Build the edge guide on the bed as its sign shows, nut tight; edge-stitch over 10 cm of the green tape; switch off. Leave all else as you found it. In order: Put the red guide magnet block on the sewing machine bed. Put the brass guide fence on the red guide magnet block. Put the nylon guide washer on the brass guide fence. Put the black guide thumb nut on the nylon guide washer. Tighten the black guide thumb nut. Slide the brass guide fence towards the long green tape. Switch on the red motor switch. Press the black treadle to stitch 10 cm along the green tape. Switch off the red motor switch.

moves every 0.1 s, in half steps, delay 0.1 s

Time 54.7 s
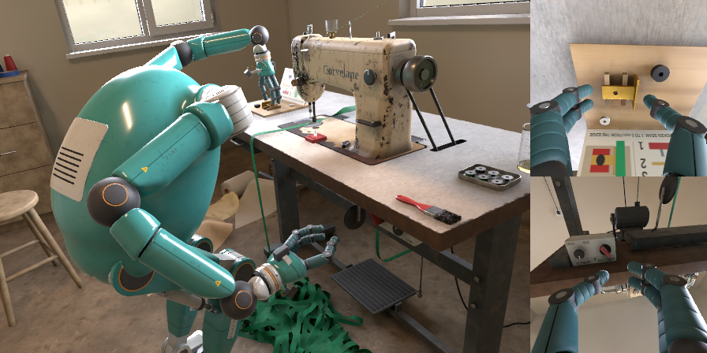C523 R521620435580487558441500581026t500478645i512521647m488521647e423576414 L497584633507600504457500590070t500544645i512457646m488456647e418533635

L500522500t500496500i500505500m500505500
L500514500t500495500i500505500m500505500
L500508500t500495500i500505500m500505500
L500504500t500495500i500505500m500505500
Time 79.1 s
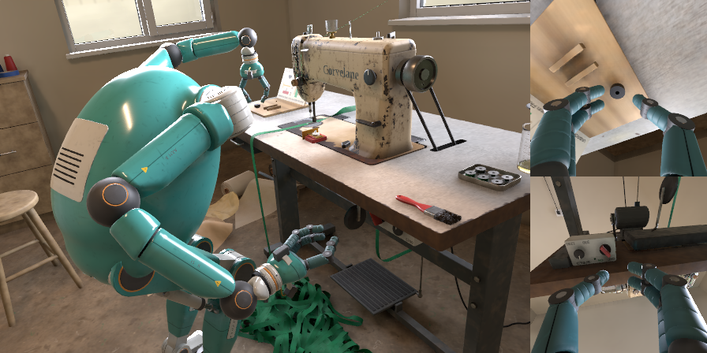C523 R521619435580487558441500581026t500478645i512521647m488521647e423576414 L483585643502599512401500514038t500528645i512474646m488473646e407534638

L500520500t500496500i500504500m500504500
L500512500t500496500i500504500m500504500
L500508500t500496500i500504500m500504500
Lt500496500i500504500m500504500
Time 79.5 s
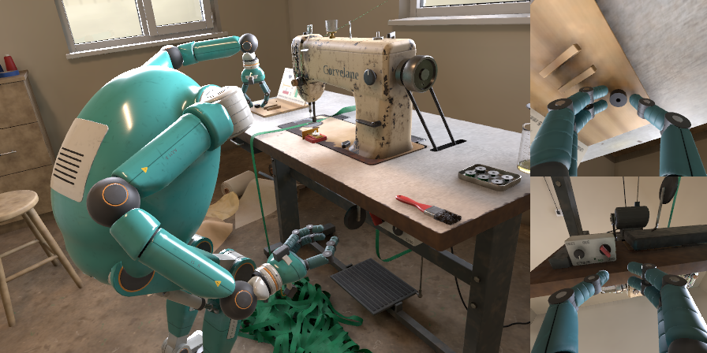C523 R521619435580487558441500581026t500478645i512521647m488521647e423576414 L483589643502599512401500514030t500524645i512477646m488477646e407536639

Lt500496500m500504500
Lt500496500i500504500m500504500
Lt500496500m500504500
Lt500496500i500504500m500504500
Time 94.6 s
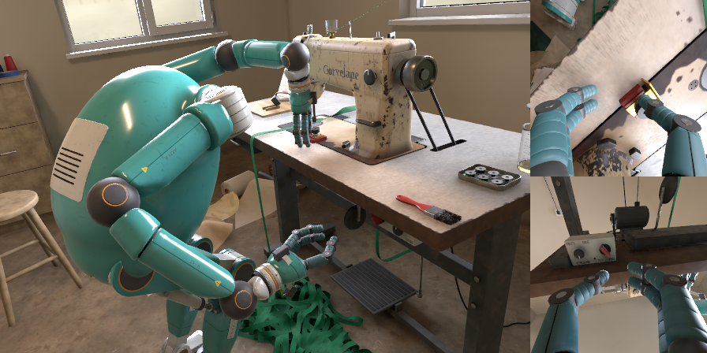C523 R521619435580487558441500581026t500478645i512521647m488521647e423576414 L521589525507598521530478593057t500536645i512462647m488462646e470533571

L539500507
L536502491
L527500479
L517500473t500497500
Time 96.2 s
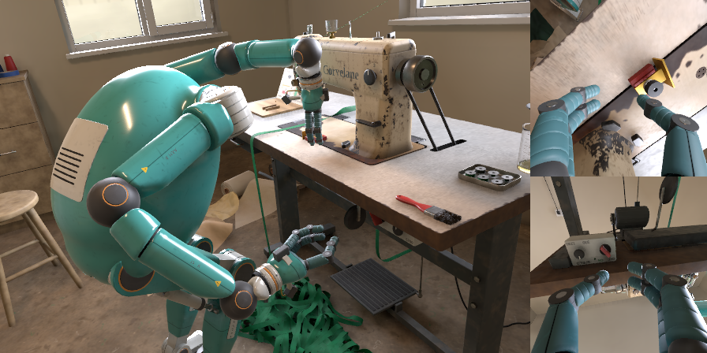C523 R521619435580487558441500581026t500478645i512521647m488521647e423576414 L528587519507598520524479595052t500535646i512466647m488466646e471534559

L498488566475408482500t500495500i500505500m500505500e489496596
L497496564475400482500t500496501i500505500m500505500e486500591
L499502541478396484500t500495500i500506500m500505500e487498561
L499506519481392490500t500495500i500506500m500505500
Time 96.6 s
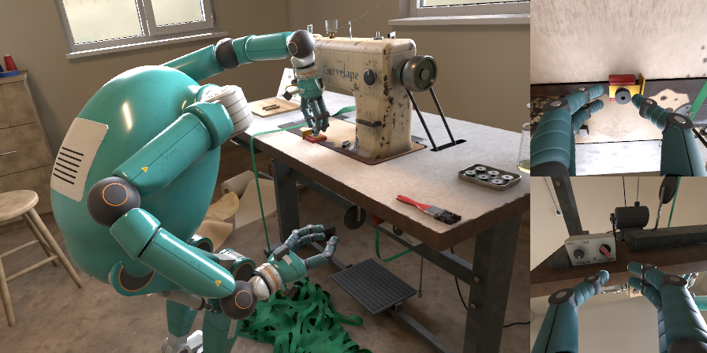C523 R521619435580487558441500581026t500478645i512521647m488521647e423576414 L528584532511599507453498588038t500526646i512472647m488472647e469532578

L499510503485390492500t500494500i500506500m500505500
L500510500487390493500i500506500m500505500
L499508498487390493500t500495500i500506500m500505500e499494498
L499508498487392493500t500495500i500506500m500505500e497490499
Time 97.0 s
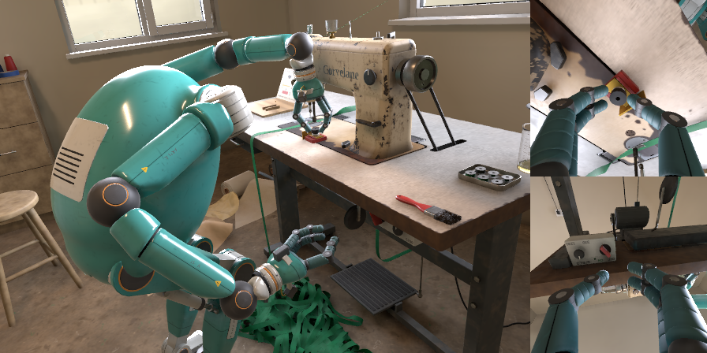C523 R521620435580487558441500581026t500478645i512521647m488521647e423576414 L528586533511599506404509527025t500520646i512479647m488477647e468533582

L500504500490412494500t500495500i500506500m500505500
L499504498492436497500t500499500i500506500m500505500
L502504499495466498500i500501499m500505500
L502502499t500500499i500500499m500505500
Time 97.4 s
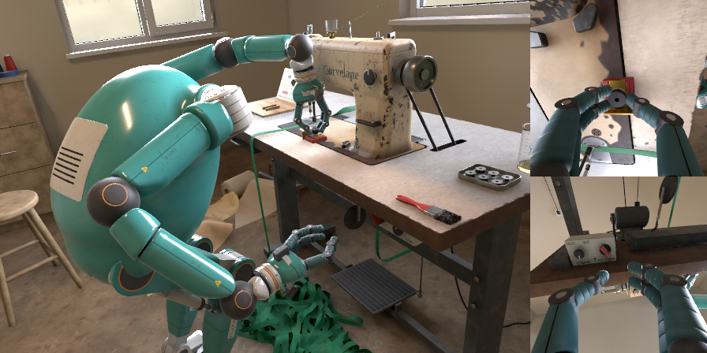C523 R521619435580487558441500581026t500478645i512521647m488521647e423576414 L528587532511599506406512469018t500518646i512483647m488483647e467532581

L500502500500498500500t500493497i500505498m500503499
Lt500483493i500512496m500508496
Lt500480492i500515495m500512495
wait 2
L501500502503526501500t500480491i500516494m500514494
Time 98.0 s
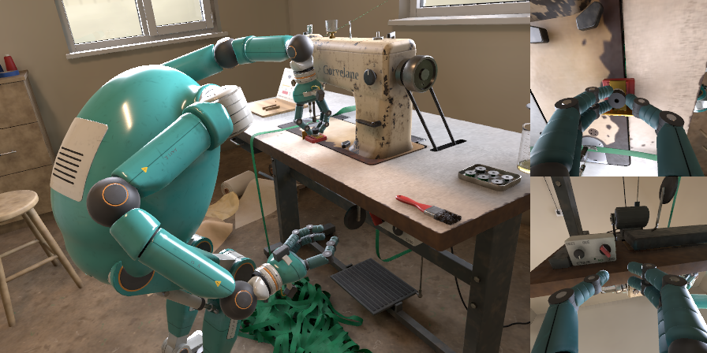C523 R521619435580487558441500581026t500478645i512521647m488521647e423576414 L528587532511599506406512467015t500517645i512484646m488484646e468532581

L501500502506552503500t500478490i500518493m500516494
L501500502508564503500t500480491i500516494m500513495
L501500502508564503500t500483493i500514495m500511496
L501498502506564503500t500482492i500515494m500512495e500496500
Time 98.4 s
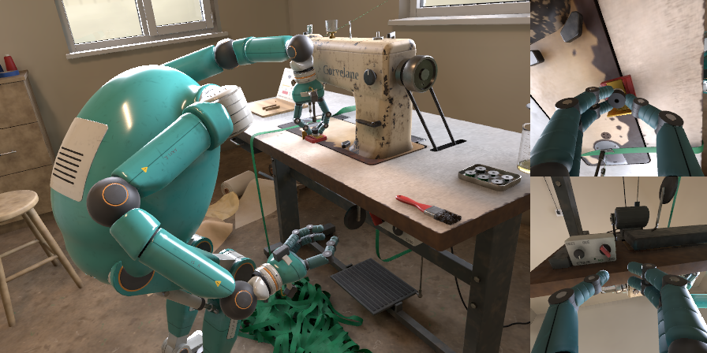C523 R521619435580487558441500581026t500478645i512521647m488521647e423576414 L528587533511599506401511498014t500516645i512485646m488485646e468533582

L500500500507564505500t500483493i500514495m500511496
L500500500509564504500t500482492i500515494m500512495
L502500499509564504500t500480491i500517494m500513495
L502500499508564503500t500478489i500519492m500515493
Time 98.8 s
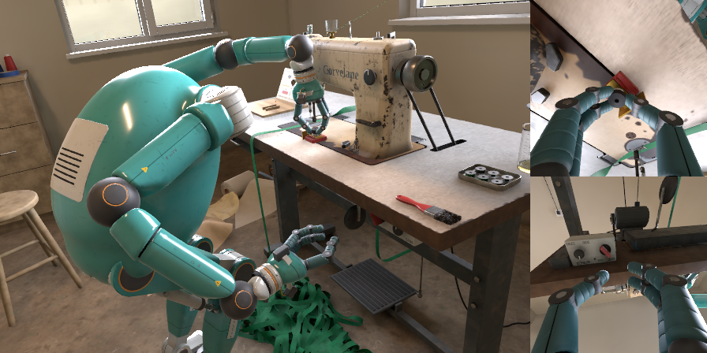C523 R521619435580487558441500581026t500478645i512521647m488521647e423576414 L528587533511599506410507543013t500516645i512485646m488486646e468533582

L500500500506566503500t500477488m500515493
L500500500507566505500
L500500500509564504500e499496498
L499498498509564504500
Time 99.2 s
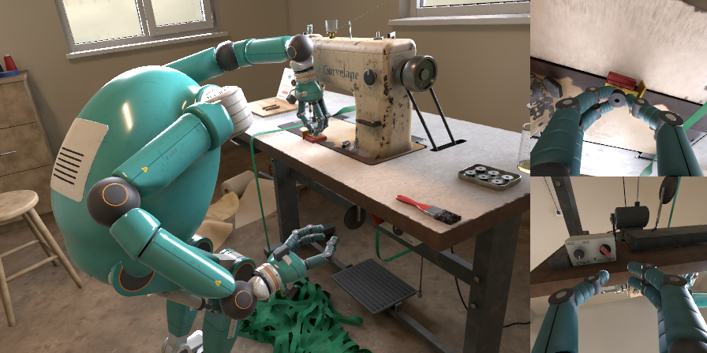C523 R521619435580487558441500581026t500478645i512521647m488521647e423576414 L528587533511599505440502580012t500515645i512485646m488487645e468535582

L499498498508562503500
L499500498506548503500
L499500498504532503500
L499500498504526503500
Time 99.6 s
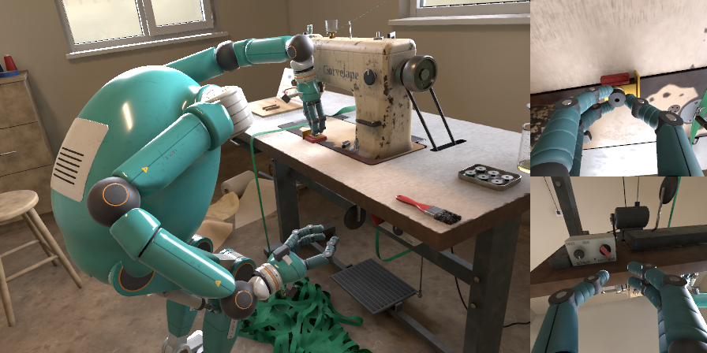C523 R521619435580487558441500581026t500478645i512521647m488521647e423576414 L528587533511599506477497597013t500515645i512484646m488487645e468535582

L497500499503524501500
L497500499503522501500
L500500500500498500500
Lt500477489i500521492m500513495
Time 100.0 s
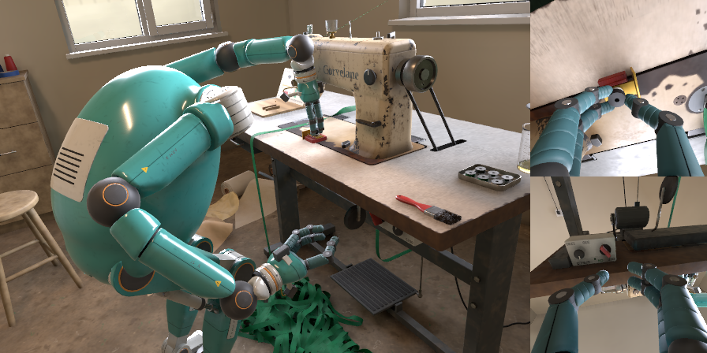C523 R521620435580487558441500581026t500478645i512521647m488521647e423576414 L528587533511599505493495600013t500515645i512484646m488488645e468535582

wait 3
L500498500t500480491i500518493m500511495
L500496500t500491497i500508498m500505498
L500494500t500501500i500499500m500499500
Lt500502500i500498500m500498500
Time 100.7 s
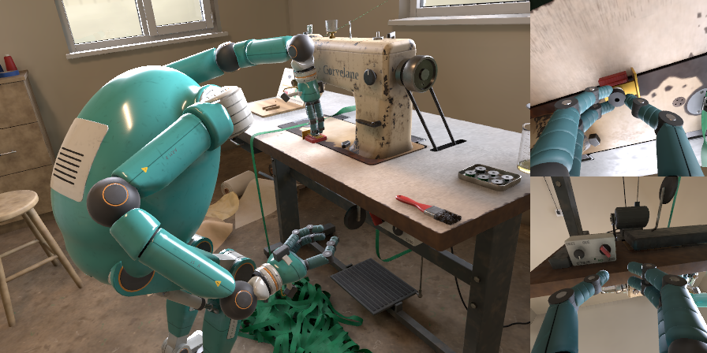C523 R521620435580487558441500581026t500478645i512521647m488521647e423576414 L528587533511599505489496599013t500516645i512484646m488487645e468535582

L497492499500498496500t500503500i500497500m500497500
L497490499502492490500t500503500i500497500m500496500
L495488498504484482500t500510500i500490500m500488500
L492490497505476475500t500518500i500483500m500479500
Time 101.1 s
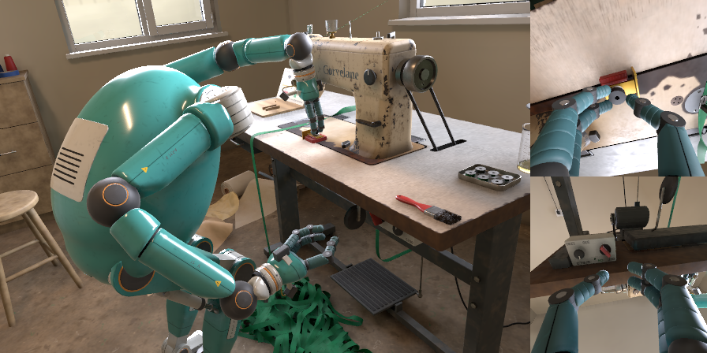C523 R521619435580487558441500581026t500478645i512521647m488521647e423576414 L528585533514599506486496599020t500519646i512481647m488484646e468534583

L485500497505468466500t500524500i500477500m500474501
L482512496506464463500
L486522498504474473500m500489500
L495528498502486486500e500500500
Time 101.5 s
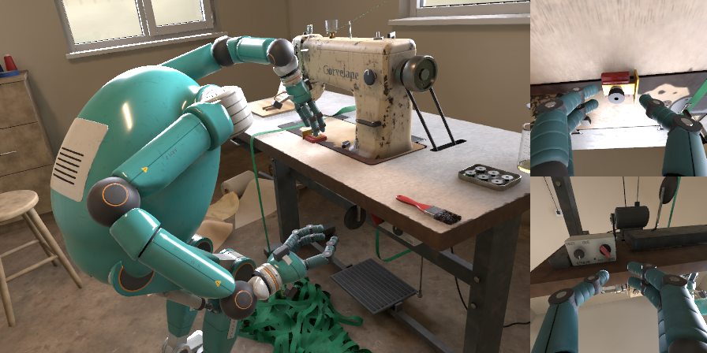C523 R521619435580487558441500581026t500478645i512521647m488521647e423576414 L526585533534593515464498593064t500541646i512460647m488460647e465531587

L500526500501494493500
L500518500501496497500
L498510501
L500504500500500500500
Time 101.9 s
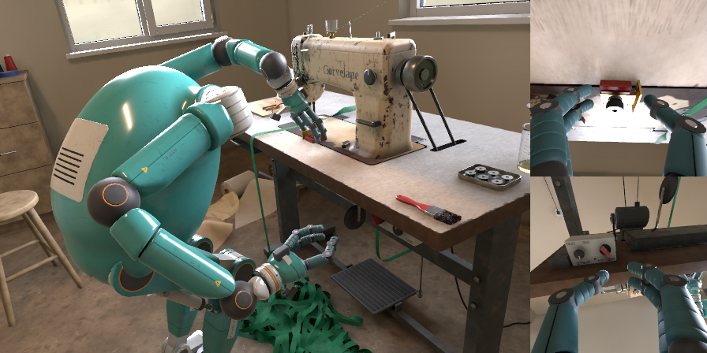C523 R521619435580487558441500581026t500478645i512521647m488521647e423576414 L525590533540590519457500590072t500545646i512456647m488456647e466531587

hold
hold
L500498500500504500500t500496500i500504500m500504500
L501496502500506500500t500495500m500505500
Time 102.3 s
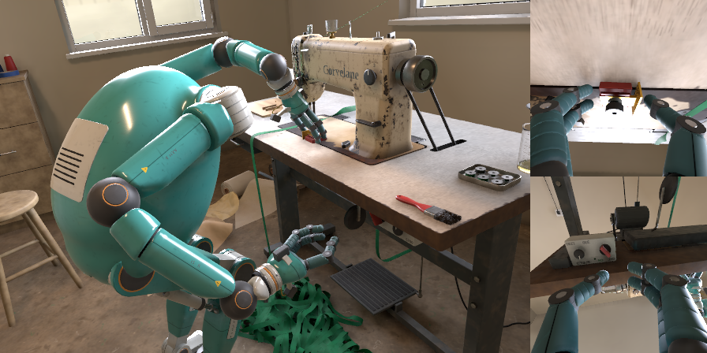C523 R521619435580487558441500581026t500478645i512521647m488521647e423576414 L525591533540590519457500590072t500545646i512456647m488456647e466532587

L501500502i500505500m500505500
Lt500495500i500505500m500505500
Lt500495500i500505500m500505500
L502502499t500495500i500505500m500505500
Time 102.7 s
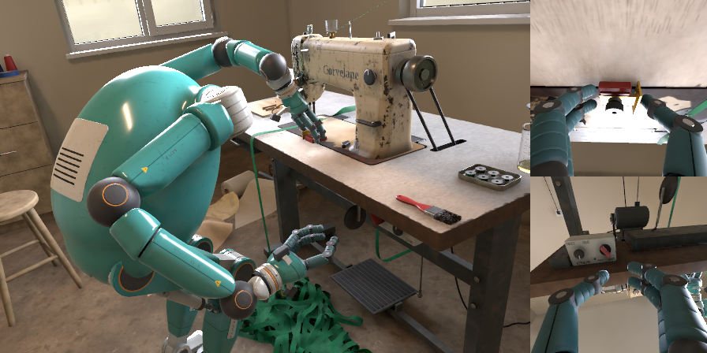C523 R521619435580487558441500581026t500478645i512521647m488521647e423576414 L525591533540590518459500591061t500539646i512461647m488462647e465532588

Lt500495500i500505500m500505500
L500500500t500495500i500505500m500505500
L499500507t500500499i500505500m500505500
L497500515t500501500i500501500m500505500
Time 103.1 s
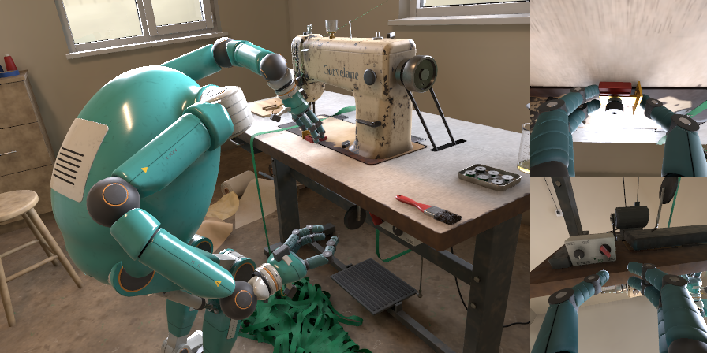C523 R521619435580487558441500581026t500478645i512521647m488521647e423576414 L526591533540590518459500591052t500535646i512466647m488467647e466532588

L496500531500498500500t500496499i500504499m500503500
L495500547500496500500t500487497i500512497m500510498
L495504559501494502500t500478494i500523495m500517496
L496504570504492503500t500480494i500528495m500522495
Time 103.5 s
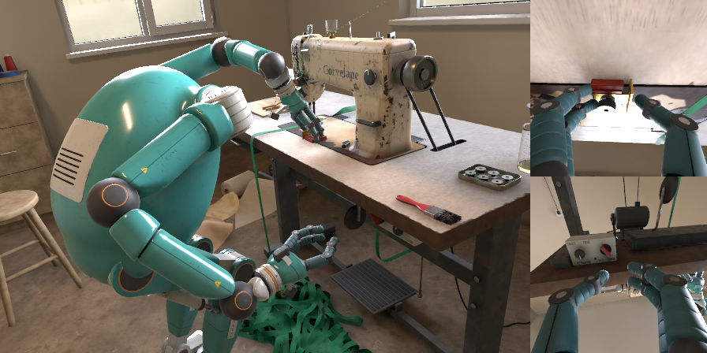C523 R521620434580486558441500581026t500478645i512521647m488521647e422576414 L525590537541590516460502591052t500528644i512456647m488463647e464532592

L495504573504492503500t500487496
L495504573503492501500
L493504569505492502500
L490504564505490502500
